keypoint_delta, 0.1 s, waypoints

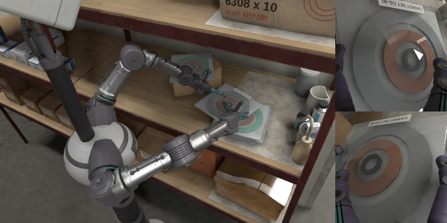R 181 801 802, 30 45 84, 83 31 -46, 83, tips 0 -50 96, 8 49 97, -8 57 93. L 125 796 898, 76 65 3, 39 -41 -83, 83, tips 0 50 96, 8 -50 97, -8 -56 94. Camera 2033, -8 70 71, 99 11 0

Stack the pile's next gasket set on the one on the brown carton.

R498474493506501497495498502t500500500i500500500m500472508 L506475496499502503505498493i500504501m500525507
